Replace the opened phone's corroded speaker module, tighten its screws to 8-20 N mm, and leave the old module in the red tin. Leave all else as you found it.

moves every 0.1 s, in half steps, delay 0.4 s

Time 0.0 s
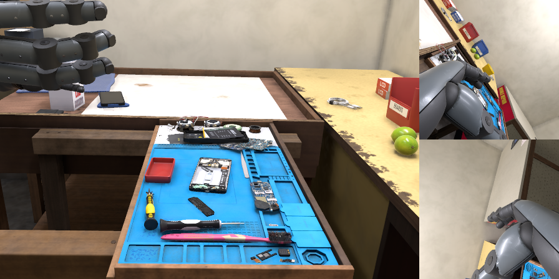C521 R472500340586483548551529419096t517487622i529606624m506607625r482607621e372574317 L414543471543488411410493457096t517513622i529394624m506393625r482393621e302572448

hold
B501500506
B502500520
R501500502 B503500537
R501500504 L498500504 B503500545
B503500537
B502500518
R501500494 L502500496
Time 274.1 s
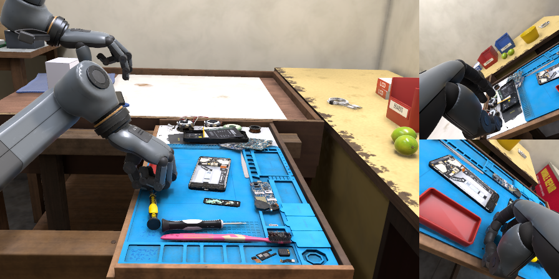C521 R479585408500600500599500487000t517540607i524549608m506544569r487541561e416556331 L450543465542590509412543482033t516478623i526428625m506428625r487460566e343461490

R500482503
R498480501
R498486501
Ri500499499
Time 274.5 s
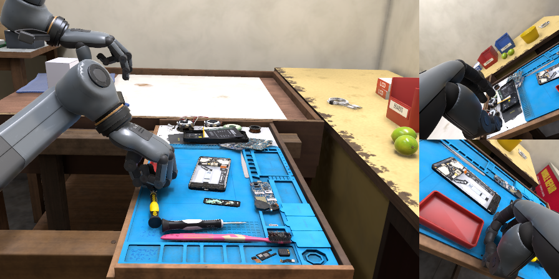C521 R479584410500600500599500487000t517540607i524549608m506544569r487541561e416556333 L450543465542590509412543482033t516478623i526428625m506428625r487460566e343461490

hold
hold
R500506497i500498499r500500499
R501512494t502503499i500497499m500500499r500501499
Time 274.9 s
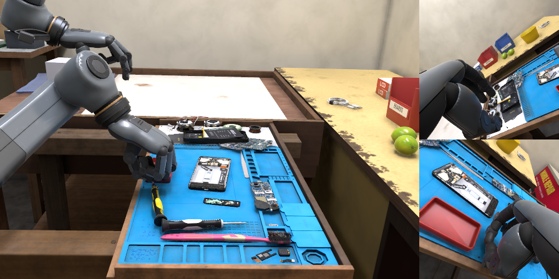C521 R478581410500600500599500487000t517540607i524549608m506544569r487541561e417555334 L450543465542590509412543482033t516478623i526428625m506428625r487460566e343461490

R502516496m500500498r500501498
R502514499t501502499i500498499e501498494
R500512500
R500508500t501502499i500499499m500500501r500500501
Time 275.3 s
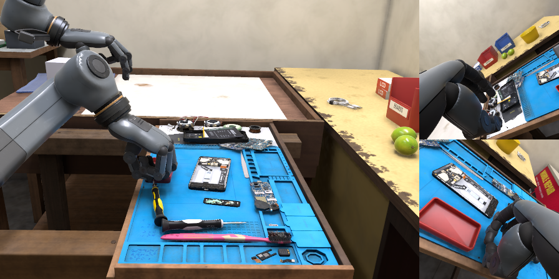C521 R478582410500600500599500487000t516540607i524550608m506544569r487541561e416555333 L450543465542590509412543482033t516478623i526428625m506428625r487460566e343461490

Rt501499500i500503500m500500503r500499502
Rt500493501i501509501m500500506r500499505
Rt499490501i501513501m500500506r500499506
Rt500491500m500500505
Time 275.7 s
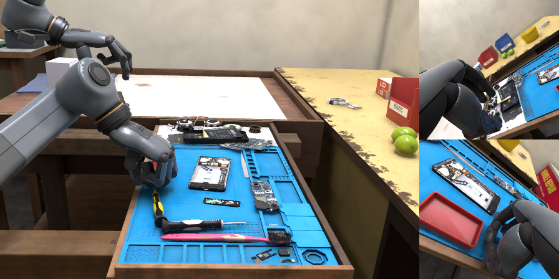C521 R479585410500600500599500487000t517540607i524549609m506544567r487542559e416555332 L450543465542590509412543482033t516478623i526428625m506428625r487460566e343461490

Rt500495500
hold
hold
Rt500501500i500499500
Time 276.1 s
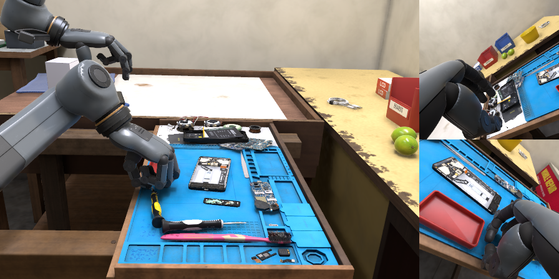C521 R479585410500600500599500487002t517533608i525559609m506544573r487541565e416555332 L450543465542590509412543482033t516478623i526428625m506428625r487460566e343461490

hold
hold
R499498498
R499486498
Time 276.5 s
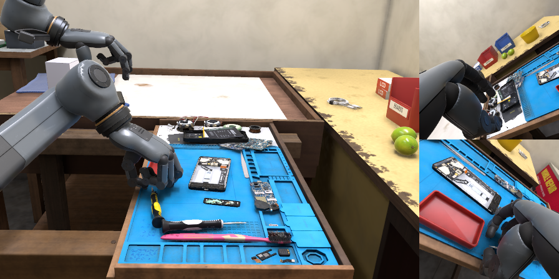C521 R479585410500600500599500487007t517530607i525562609m506544575r487541566e416555332 L450543465542590509412543482033t516478623i526428625m506428625r487460566e343461490

R502472499t500499500i500501500
R506462495500498497500
R512458486501494494500t500497500i500503500
R525452473500488490500i500503500
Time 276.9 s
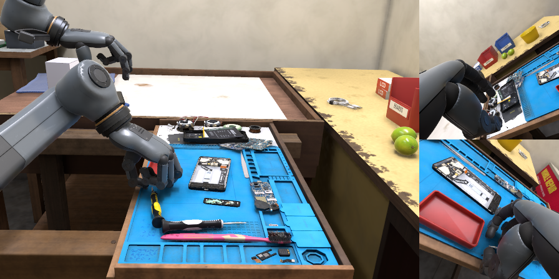C521 R478585409500600500599500487005t517531607i525561609m506544575r487541566e416555332 L450543465542590509412543482033t516478623i526428625m506428625r487460566e343461490

R537448460499484486500 L502500496
R546442451499480483500t500496500i500504500 L508502481500500503500
R549436446499476480500t500497500i500503500e511474430 L514506463499500506500
R554438439502472480500t500495500i500504500 L523508446499500508500
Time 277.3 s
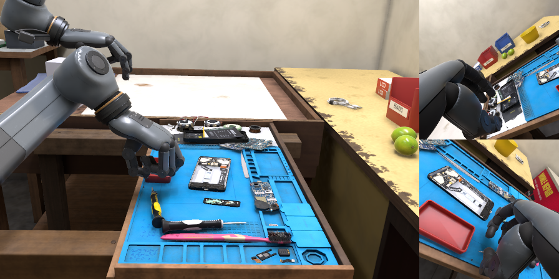C521 R481576408503600500600497490008t517529607i525563609m506544575r487541566e418553329 L450543465542590509412543482033t516478623i526428625m506428625r487460566e343461490

R556442435504468482500 L529510431497500510500
R559448433506464485500i500502500 L534512420497500510500
R561452432506460488500 L534512414497500512500e569492443
R561454429506460488500 L535514411498500514500
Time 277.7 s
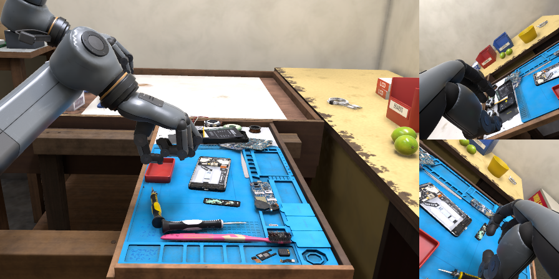C521 R491563397516599501598484507013t517526607i526567609m506544575r487541566e420548315 L452544460540591508410540482033t516478623i526428625m506428625r487460566e350459487

R561454429507460487500 L538512409497500512500
R561454429507458487500 L538514409497500512500
R561454432507458487500 L537514412497500512500
R557456437507462489500 L536516413497500512500
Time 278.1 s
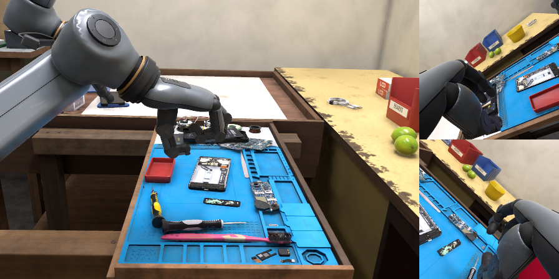C521 R504552383525596511591473533017t517523607i526569609m506544575r487541566e419541299 L460547442531595507407532481033t516478623i526428625m506428625r487460566e365458475

R552460441505466491500 L536516410497500512500
R544466452505472491500 L537524415497500512500
R531476465504480492500 L538532419496500511500
R516486482502488496500 L536542423496500511500
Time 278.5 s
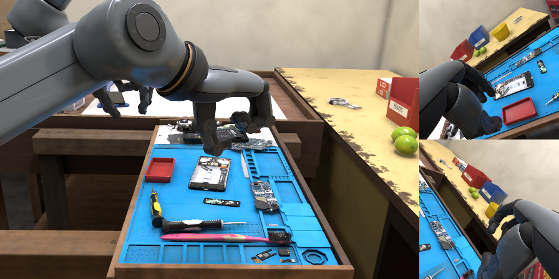C521 R518542368529593524574463556017t517523607i526570609m506544575r487541566e418531290 L467550423522597505405522480033t516478623i526428625m506428625r487460566e378462462

L535546429496500511500
L531544440497500510500
L527538448498500507500
L522530460498500504500
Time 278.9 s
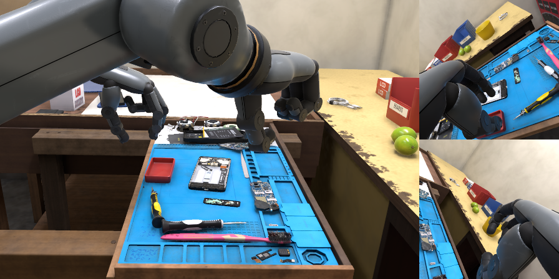C521 R526536359529590532560456567017t517523607i526570609m506544575r487541566e421526291 L475556404512599503403512479033t516478623i526428625m506428625r487460566e388473450

L516520472498500504500
L507510487
L502504496
hold
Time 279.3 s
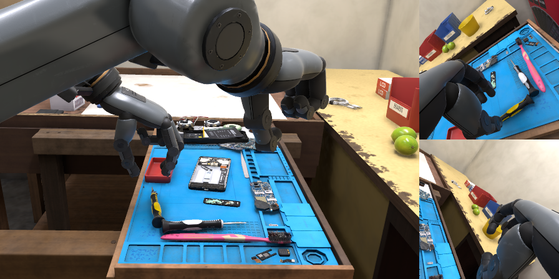C521 R526535359529590533559456568017t517523607i526570609m506544575r487541566e421526291 L481565391504600501402504479033t516478623i526428625m506428625r487460566e393485439

hold
hold
Rt500498503i500504505m500500504
Rt500489512i501515513m500506522
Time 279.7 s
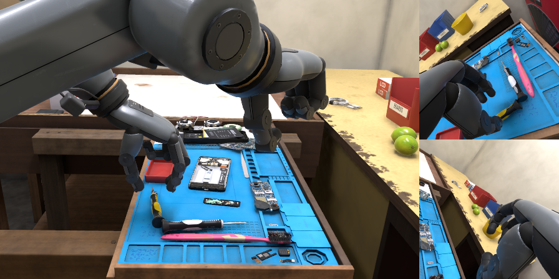C521 R526535359529590532560457568017t517523607i526570609m506544575r487541566e421526291 L483567389503600501402503479033t516478623i526428625m506428625r487460566e394488437

Rt500475516i502528515m500529543
Rt500470511i503531508m500552543
Rt500475503i502520501m500552527
Ri501509498m500538508
Rm500519500
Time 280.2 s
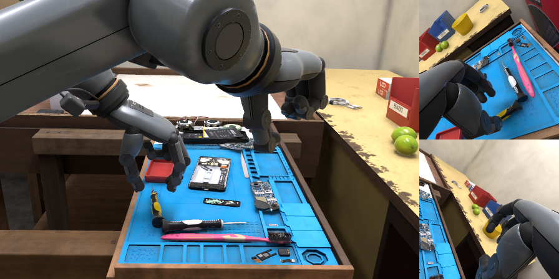C521 R526535359529590533560457568039t517512619i527585623m506549598r487541566e421526291 L483567389503600501402503479033t516478623i526428625m506428625r487460566e394488437

Ri500501500
L498502501
Rm500501500 L500516503
L501530504500498500500
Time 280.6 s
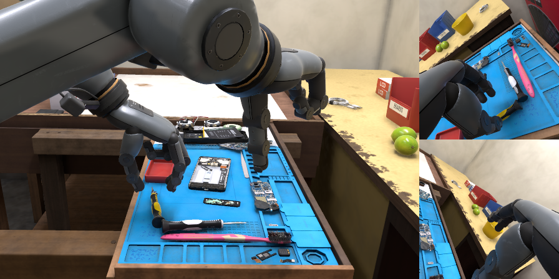C521 R526535359529590533560457568096t516488622i529606623m506604625r487541566e421526291 L483567389503600501402503479033t516478623i526428625m506428625r487460566e394488437

L500534503500496500500
L498532501
L498528501
L500524503
